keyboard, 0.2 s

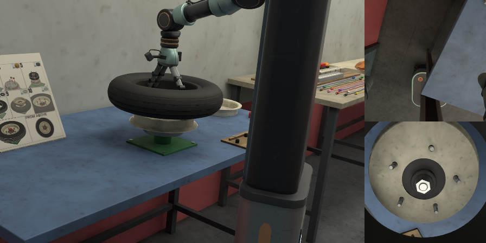R -24 343 1578, 1 100 0, -53 0 85, 126, tips 0 -95 128, 12 92 138, -12 93 138. L -534 213 981, 0 100 0, 32 0 95, 126, tips 0 75 145, 12 -74 147, -12 -74 147. Base. Camera 528, 2 27 96, 100 -9 0

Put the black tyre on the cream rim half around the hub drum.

R> d1 f5 s1 i1
